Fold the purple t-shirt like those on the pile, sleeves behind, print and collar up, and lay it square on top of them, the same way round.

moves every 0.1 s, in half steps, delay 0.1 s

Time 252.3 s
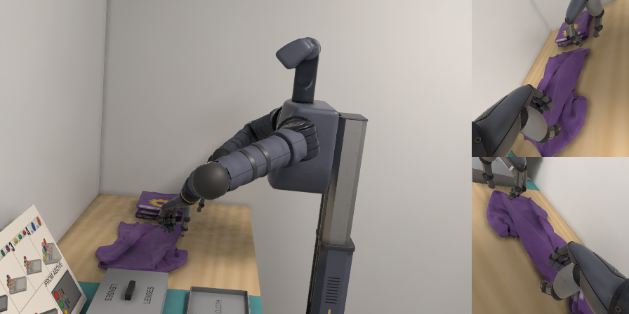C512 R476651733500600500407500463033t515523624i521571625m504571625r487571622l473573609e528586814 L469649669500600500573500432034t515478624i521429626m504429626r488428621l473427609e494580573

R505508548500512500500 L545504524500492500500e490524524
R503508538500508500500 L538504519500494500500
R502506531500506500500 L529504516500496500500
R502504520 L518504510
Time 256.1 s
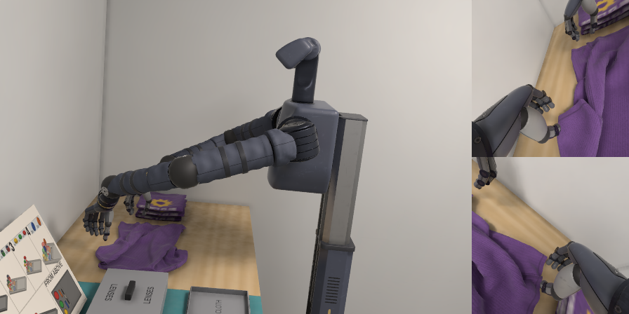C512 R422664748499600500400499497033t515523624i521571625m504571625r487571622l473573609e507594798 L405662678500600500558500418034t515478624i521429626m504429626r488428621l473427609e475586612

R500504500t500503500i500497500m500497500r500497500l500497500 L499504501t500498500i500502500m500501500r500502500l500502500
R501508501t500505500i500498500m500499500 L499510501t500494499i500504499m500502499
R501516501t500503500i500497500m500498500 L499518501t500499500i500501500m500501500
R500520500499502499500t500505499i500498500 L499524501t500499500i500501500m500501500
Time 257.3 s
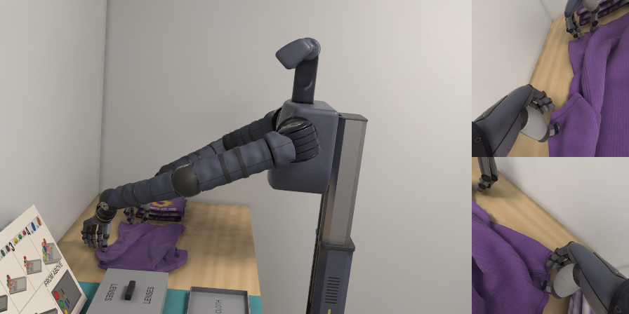C512 R422674748500600500400500498026t515526624i521568625m504567625r488568622l473571609e506598796 L403674679500600500558500418029t515475624i521432625m504431625r488430621l472429609e477594620

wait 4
R501502501
L500502500
R500502500
hold
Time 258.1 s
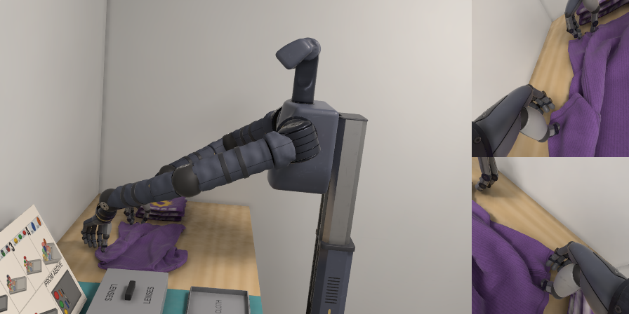C512 R422674748500600500400500498026t515526624i521568625m504567625r488568622l473571609e506598796 L403674679500600500558500418029t515475624i521432625m504431625r488430621l472429609e477594620

hold
R500502500
hold
L501502499
hold
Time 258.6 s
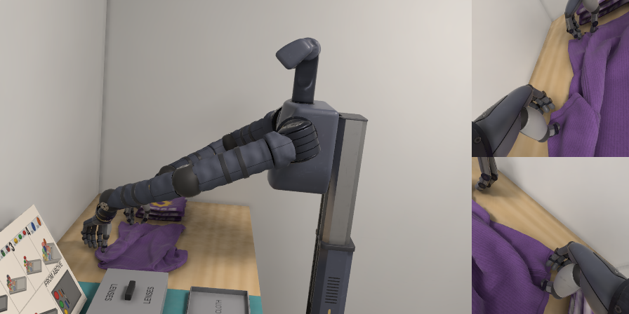C512 R422674748500600500400500498026t515526624i521568625m504567625r488568622l473571609e506598795 L403674679500600500558500418029t515475624i521432625m504431625r488430621l472429609e477594620

R501502499
hold
R500502500
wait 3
L499502501
Rt499500501i500500501 L499504501
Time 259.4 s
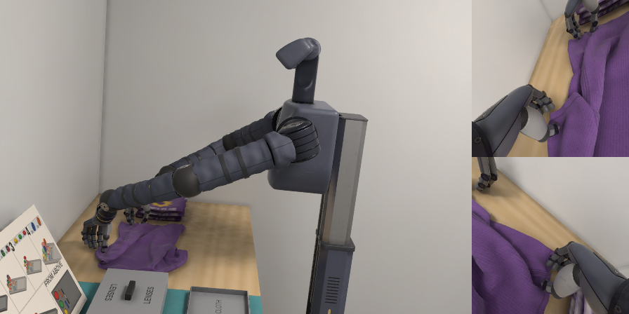C512 R422675748500600500400500498026t515526624i521568625m504567625r488568622l473571609e506598795 L404674679500600500558500418029t515475624i521432625m504431625r488430621l472429609e477594620

L500504500
hold
L499506499
hold
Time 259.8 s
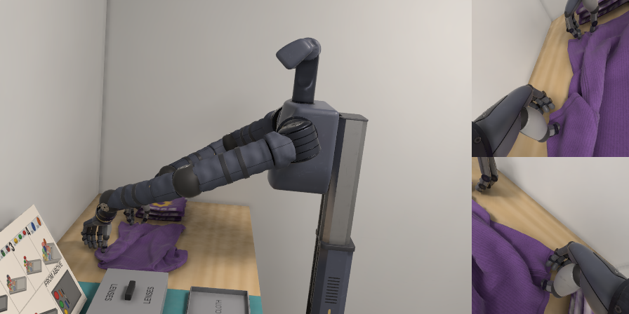C512 R422674748500600500400500498026t515526625i521567626m504567625r488568622l473571609e506598795 L404674679500600500558500418029t515475624i521432625m504431625r488430621l472429609e477595621

Rt500499500
L500506500t499501500
Ri500501499
hold
Rt500499499
hold
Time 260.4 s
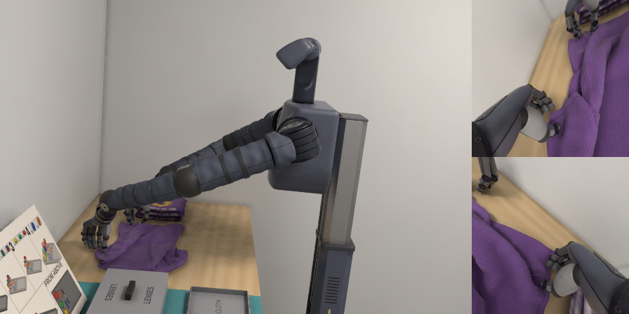C512 R422674748500600500400500498026t515526625i521568625m504567625r488568622l473571609e506598795 L403675679500600500558500418029t515475624i521432625m504431625r488430621l472429609e477595621

hold
Rt500501500i500499500m500498500r500497500l500498500 Lt499499501i500503500m500503500r500502500l500503500
Rt500503500i500497500m500495500r500495500l500495500 Lt500496500i500505500m500505500r500504500l500505500
Rr500495500 Li500505500m500505500r500504500
Rt500503500i500496500m500495500r500495500l500495500 Lt500494500i500506500m500505500r500504500l500505500
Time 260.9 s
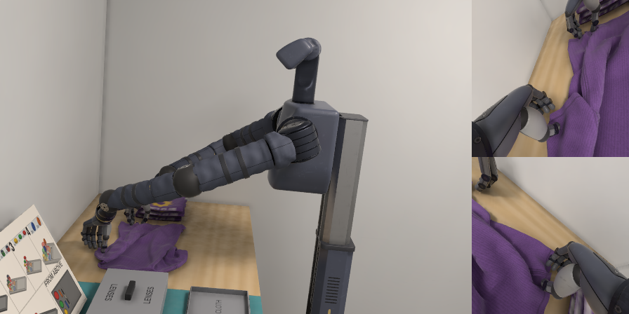C512 R422675748500600500400500498023t515527624i521567625m504564625r487565622l472568609e506598795 L403674679500600500558500418025t515474625i521435626m504434625r488433621l472432609e477595621

Rt500503500i500496500m500495500r500495500l500495500 Li500506500m500505500r500504500l500505500
Rm500495500r500494500l500495500 Li500506500m500505500r500504500l500505500
Rt500503500i500496500m500495500r500494500l500495500 Lt500495500i500506500m500505500r500504500l500505500
Rt500503500i500496500m500495500r500494500l500495500 Lt500494500i500506500m500505500r500504500l500505500
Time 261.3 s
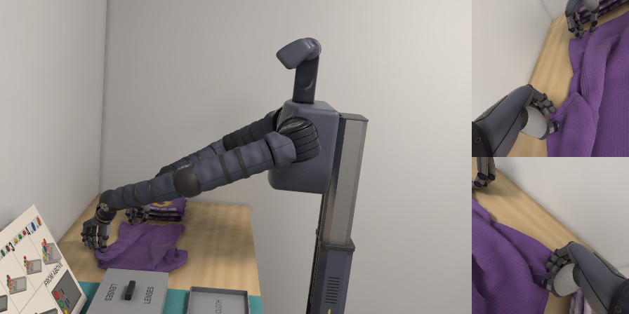C512 R422675748500600500400500498015t515530624i521563625m504558625r487559622l472562609e506598795 L403674679500600500558500418015t515471625i521442626m504440625r488438621l472438609e477595621

Rt500503500i500496500m500495500r500494500l500495500 Lt500494500i500506500m500505500r500504500l500505500
Rt500504500i500496500m500495500r500494500l500495500 Lt500493499i500507499m500505499r500505500l500505500
Rt500504500i500496500m500495500r500494500l500495500 Lt500492500i500507499m500506500r500505500l500505500
Rt500504500i500496500m500495500r500495500l500495500 Li500506499m500505500r500505500l500505500
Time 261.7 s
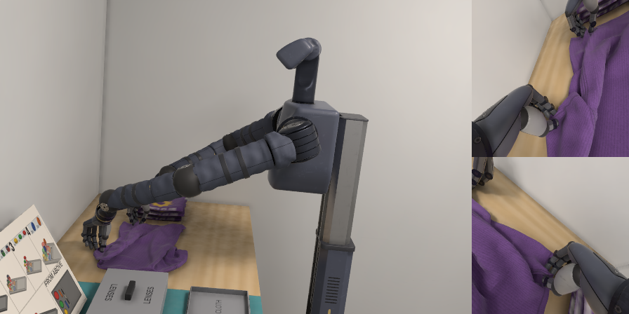C512 R422675748500600500400500498008t515533624i521559625m504553625r487552622l472556609e506598795 L403674679500600500558500418005t515467625i521448626m504445625r488442621l472443609e477595621

Rt500504500i500495500m500495500l501494500 Lt500498499m500505500r500505500l501505500
Rt500504500i500495500 Lt501497498i500502499r500505500l501505500
Rt500505500i500495500 Lt501486496i499505498m500503498r500506500
Rt500506500i500494499 Lt502478494i499508497m500504498r500505500
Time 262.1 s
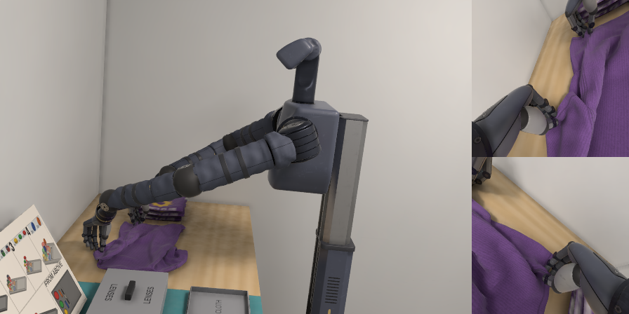C512 R422674748500600500400500498001t515536625i521555626m503549626r487548622l472550609e506598795 L403674679500600500558500418000t514466625i521452625m504450626r488448622l472449609e477595621

Rt500507499i500493498 Lt503472491i498510496m500505497
Rt500506498i500496498m501497498
Rt501514495i499492497m501495497 Lt504474490i498512495
Rt501521492i498488496m501492496
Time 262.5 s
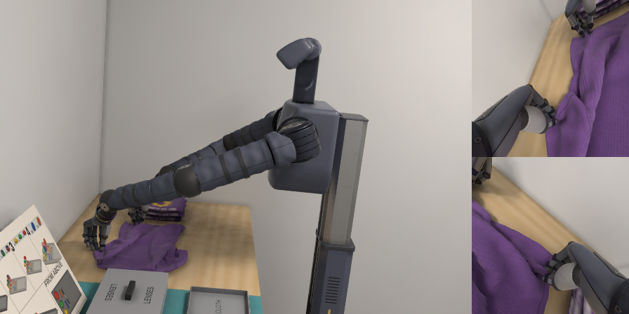C512 R422674748500600500400500498000t516537625i522553626m503549627r487547622l473549609e506598795 L403674679500600500558500418000t513463625i519450625m504450625r488453622l473451609e477595621

Rt502524491i498486495
hold
hold
hold
R499498501 L500500497
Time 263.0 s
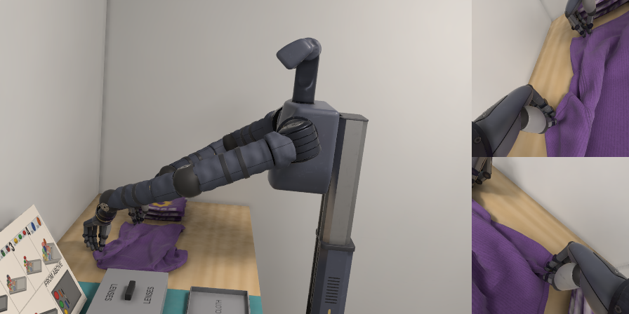C512 R422674748500600500400500498000t515539625i521552626m503547626r487547622l473549609e506598795 L403674679500600500558500418000t512462625i518450625m503451625r488453622l473451609e477595621

R499490501 L502490496
R497474503501500499500 L502472493500498500500
R497460503 L503452492500496500500
R500452503 L506438486500494500500
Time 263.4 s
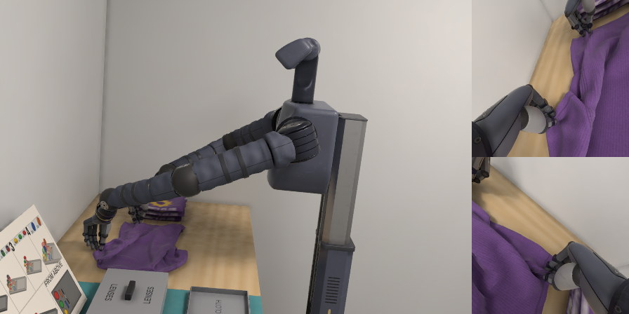C512 R422672748500600500400500498000t516539625i521553626m503547626r487547622l473549609e506597796 L404672679500600500558500419000t512462625i518450625m503451625r488453622l473451609e477593618

R501450504 L510432485500494500500
R501452507 L512430483500492500500e496442449
R500452508 L513430482500490500500e497440453
R503454509 L515432481501490499500e501442455
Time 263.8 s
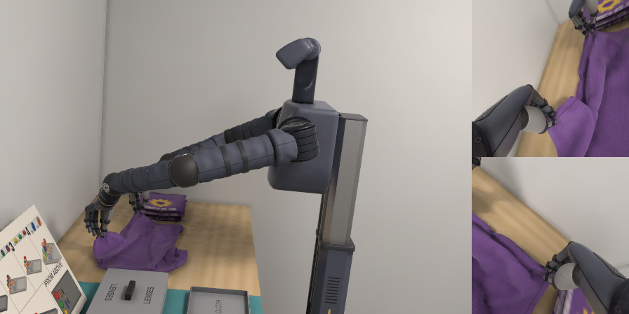C512 R422662749500600500400500498000t516539625i521553626m503547626r487547622l473549609e507593799 L405658675500600500562500422000t512462625i518450625m503451625r488453622l473451609e475582607

R504456510 L517434481501490499500
R507460510 L520434481500488500500
R507462513 L522434479499486499500
R507466510 L522440479499486499500
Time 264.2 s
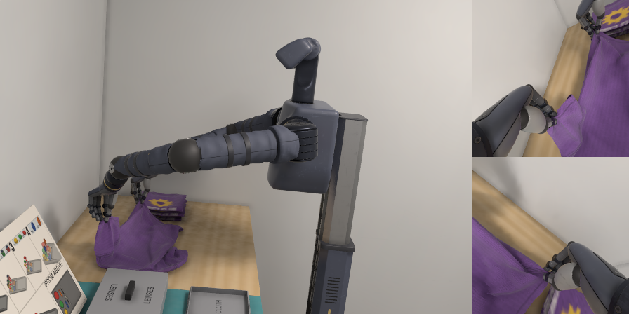C512 R423652751500600500400500499000t516539625i521553626m503547626r487547622l473549609e508588803 L409643671499600500568501427000t512462625i518450625m503451625r488453622l473451609e476570597

R507472510 L519448482500488500500
R504482507 L514464489501492499500
R501488504 L509480492501494499500
L504492496
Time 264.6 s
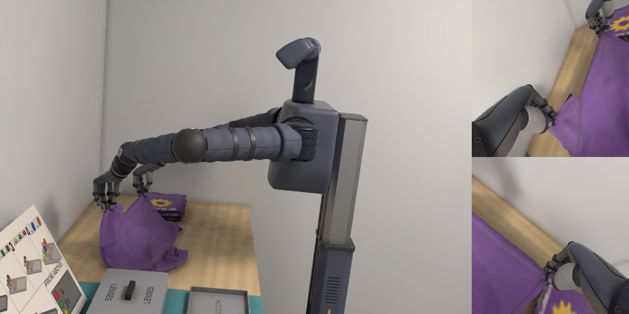C512 R424646753500600500400500498000t516539625i521553626m503547626r487547622l473549609e510585805 L413632667499600500575501433000t512462625i518450625m503451625r488453622l473451609e479563590

hold
hold
hold
R501500501
hold
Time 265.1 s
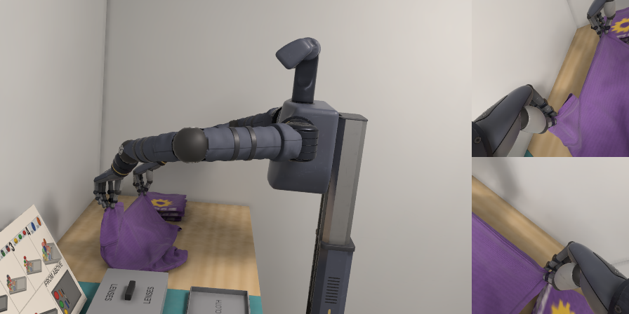C512 R424646754500600500400500498000t516539625i521553626m503547626r487547622l473549609e510585805 L413631667500600501575500434000t512462625i518450625m503451625r488453622l473451609e479562589

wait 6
R501496499 L503494500
R503492500e500490503 L506488500
R507484502 L513480499500498500500
R513476502 L520474498
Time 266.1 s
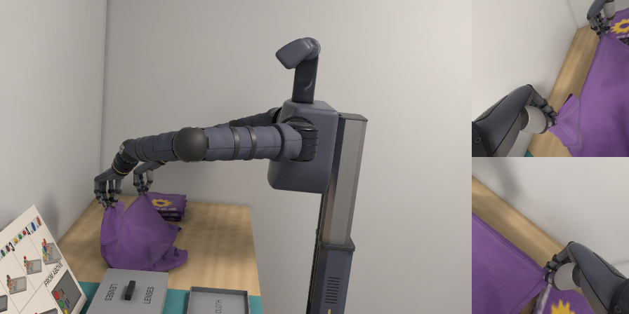C512 R424645754500600500400500498000t516539625i521553626m503547626r487547622l473549609e510584805 L414630667500600501575500434000t512462625i518450625m503451625r488453622l473451609e479561589

R517468503 L527464496500496500500e509468486
R521460505 L533452497499494499500e512464483
R527452505e518474519 L541442497497494500500e516466476
R532446505 L547436497500494500500e520468472
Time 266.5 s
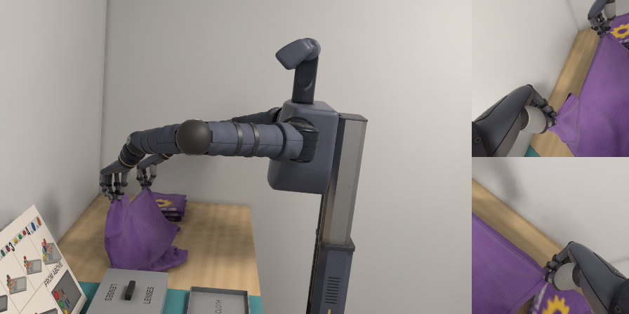C512 R428637754500600500400500498000t516539625i521553626m503547626r487547622l473549609e514580809 L420621666500600500578500437000t512462625i518450625m503451625r488453622l473451609e482554584

R535442505 L551434498500494500500e522462474
R537442504 L552436497499494499500e522466476
R535440505 L551434498499494499500e522464479
R538442505 L551434498499494499500e522464482
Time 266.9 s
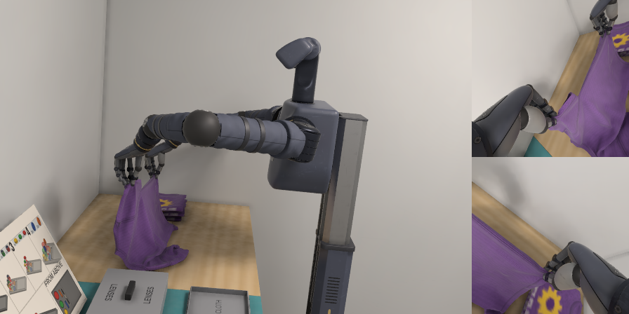C512 R435626755500600500400500498000t516539625i521553626m503547626r487547622l473549609e518576812 L430609666499600500580500440000t512462625i518450625m503451625r488453622l473451609e486548580

R540442504 L552434500499494499500e520464486
R541442502 L555436500499494499500e520466486
R542440501499500499500 L555436500500496497500e522464488
R542442501499500496500 L552436500499496496500
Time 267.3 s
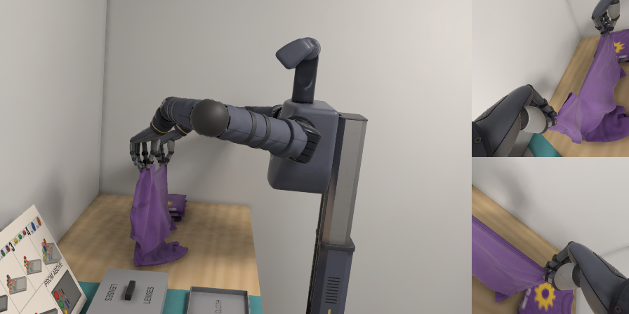C512 R443614756500600500400500498000t516539625i521553626m503547626r487547622l473549609e523570816 L441595665500600499583500444000t512462625i518450625m503451625r488453622l473451609e490541577

R544442502500500492500 L552438500497496494500
R544442502500500489500 L554438501496496493500
R547440503500500486500 L555438503495496491500
R548440501500500486500 L557438501493496490500
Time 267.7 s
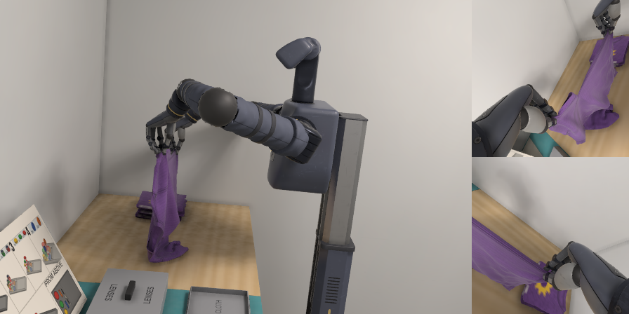C512 R454600756506600500400506499000t516539625i521553626m503547626r487547622l473549609e527564818 L454580665504600497585495447000t512462625i518450625m503451625r488453622l473451609e495531575

R550442500500498486500 L557440501492496488500
R548444501500498483500 L554442501493496487500e515456513
R544448502500500483500 L547448503495496489500
R538454502502500484500 L541456502495498489500
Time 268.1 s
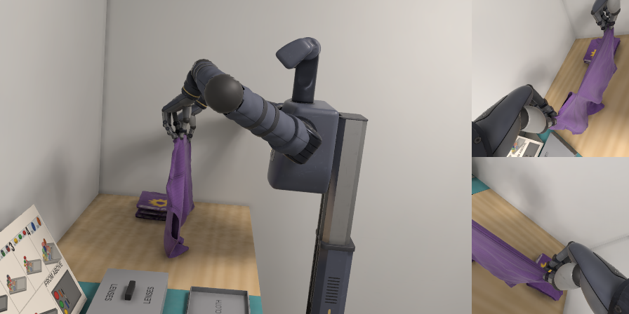C512 R464589756515599500401515498000t516539625i521553626m503547626r487547622l473549609e528561819 L465568665511599493586487450000t512462625i518450625m503451625r488453622l473451609e497525577

R531464501502500487500 L534464501495498491500
R524472499500500489500 L525472501496498493500
R516482499 L517482500
R508488500499500496500 L511490500499500496500
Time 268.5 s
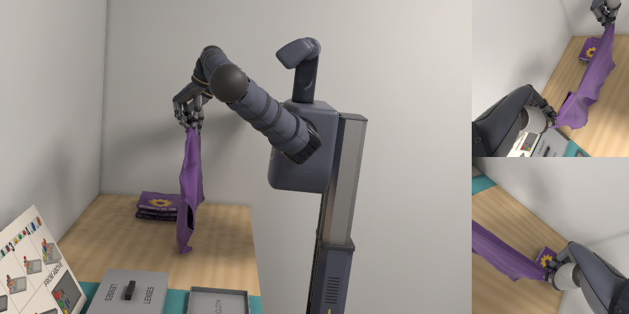C512 R472580757525597500403525498000t516539625i521553626m503547626r487547622l473549609e526559818 L473560666517598490586480452000t512462625i518450625m503451625r488453622l473451609e499519579

R506496500
hold
R500500500 L500500500
hold
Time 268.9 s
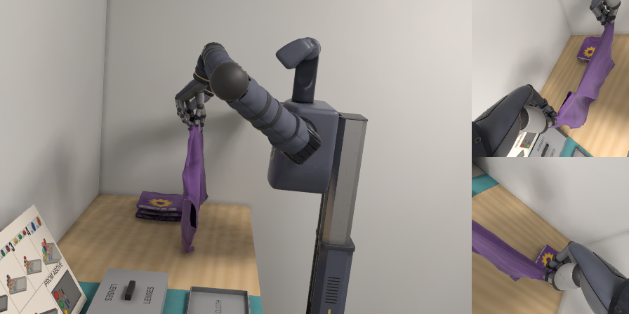C512 R473579757526597500403526498000t516539625i521553626m503547626r487547622l473549609e527558818 L474559666519598489585479452000t512462625i518450625m503451625r488453622l473451609e499519580

hold
hold
hold
hold
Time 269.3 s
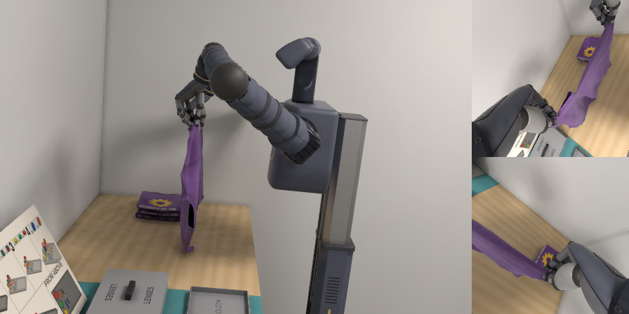C512 R473579757526597500403526498000t516539625i521553626m503547626r487547622l473549609e526558818 L474559666519598490585479452000t512462625i518450625m503451625r488453622l473451609e499519580

hold
hold
hold
hold
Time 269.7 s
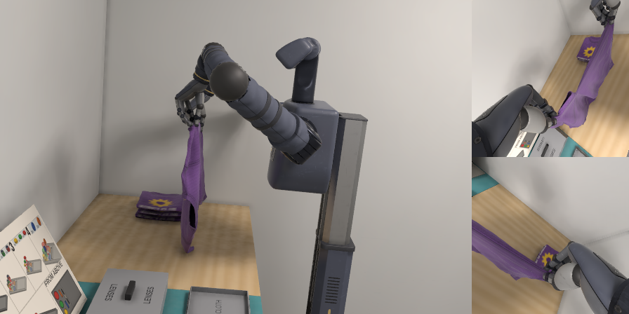C512 R473579757526597500403526498000t516539625i521553626m503547626r487547622l473549609e526558818 L474559666519598490585479452000t512462625i518450625m503451625r488453622l473451609e499519580

hold
hold
hold
hold
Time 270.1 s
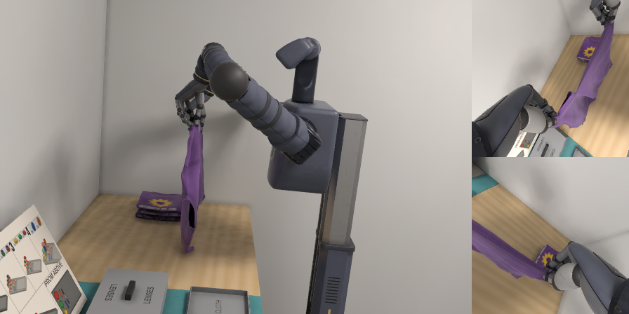C512 R473579757526597500403526498000t516539625i521553626m503547626r487547622l473549609e526558818 L474559666519598490585479452000t512462625i518450625m503451625r488453622l473451609e499519580

hold
R500504500 L500504500
R500510500501500501500 L499510499500500503500
R497522500501500504500 L499518499501500504500
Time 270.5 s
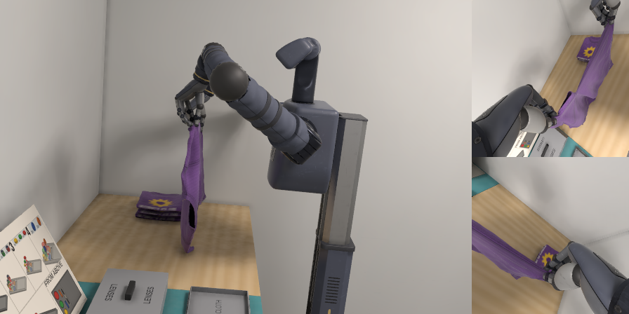C512 R473580757526597500403526498000t516539625i521553626m503547626r487547622l473549609e526558818 L474559666519598490585479452000t512462625i518450625m503451625r488453622l473451609e499519580

R494532500500500506500 L496528498503500506500
R493542498500500508500 L493540498503500506500
R490552498500500511500 L490550498504500507500
R486562500500500511500 L484558498505500509500e498524486
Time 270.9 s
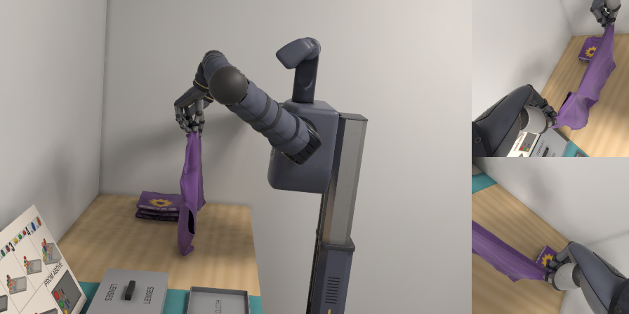C512 R472586757522598500402522498000t516539625i521553626m503547626r487547622l473549609e529560819 L473565665515598491586482452000t512462625i518450625m503451625r488453622l473451609e499522578

R479570501500500511500 L480566497507500510500e496530484
R472574499501500513500 L473572498507500510500e492534486
R466574499501500513500 L466574496504500510500
R456574498500500511500 L456572498504500510500
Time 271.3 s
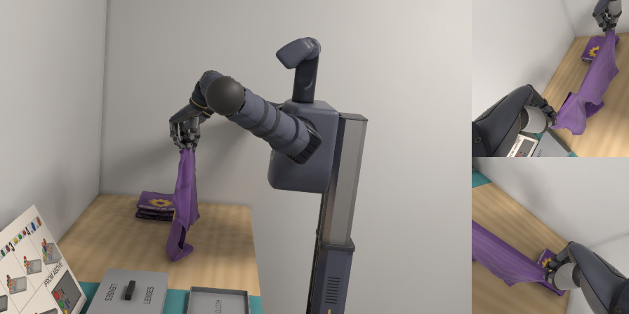C512 R467601757514599501401514498000t516539625i521553626m503547626r487547622l473549609e533564820 L469580665508600495587490451000t512462625i518450625m503451625r488453622l473451609e497528575

R449572499500500511500 L451570497505500509500
R443570499500500511500e478520491 L442570497505502509500
R438568499498500510500 L438570496505502509500
R435566498498500510500 L435568496505502509500
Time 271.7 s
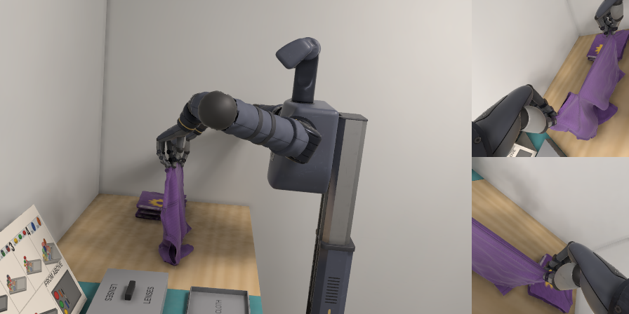C512 R456616756506600501400506498000t516539625i521553626m503547626r487547622l473549609e530569819 L458595665502600499587497451000t512462625i518450625m503450625r488453622l473451609e494538574

R435566498501500510500 L434566497504502510500e483540505
R435566498501500510500 L434566497504502510500e484534507
R435566498500500511500 L436566497505502509500
R438568499498500510500 L436566497505502509500
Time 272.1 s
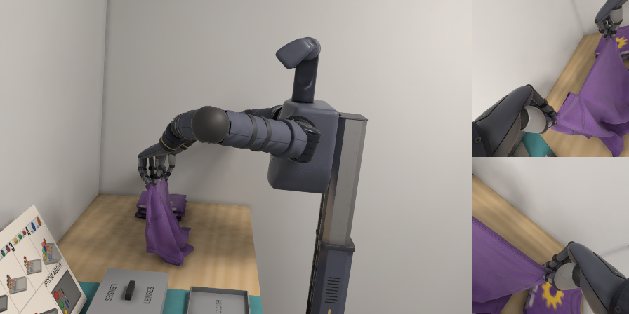C512 R442631756500600501400500498000t516539625i521553626m503547626r487547622l473549609e523575815 L444610665496600502586504449000t512462625i518450625m503450625r488453622l473451609e490547575

R441566499500500511500 L438566496504502510500
R441566499500502511500 L438564496505502511500
R439568497500502511500 L438564499507502510500
R439568497500500511500 L436562497507502510500
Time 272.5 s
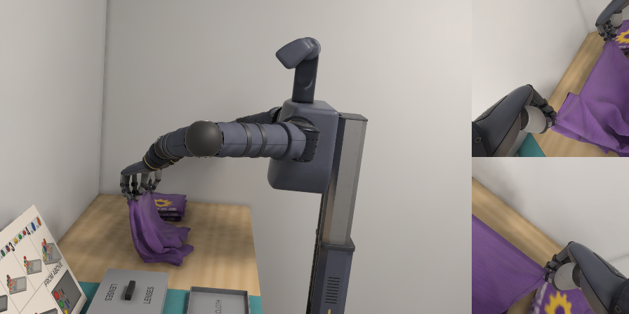C512 R429645756493600500400493498000t516539625i521553626m503547626r487547622l473549609e516583810 L431624665490599506584511448000t512462625i518450625m503450625r488453622l473451609e487557577

R439566497500500511500 L436562497505502511500e485546522
R442562497500502511500 L438560499505502511500e487546524
R445558497500502508500 L442554497507502510500e490542521
R452550496500500508500 L449546499507502510500e493538518
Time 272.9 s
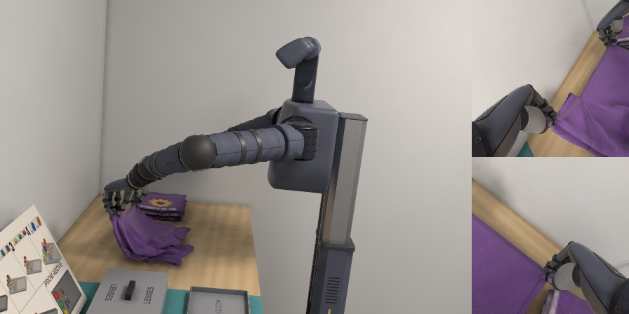C512 R415661755485599500401485498000t516539625i521553626m503547626r487547622l473549609e508594799 L416639665483598511582520446000t512462625i518450625m503450625r488453622l473451609e483568583

R459542498500500508500 L456540498505502509500
R466532499 L465530498504500507500
R475524499500500506500 L472522499503500506500
R484516498 L480514500
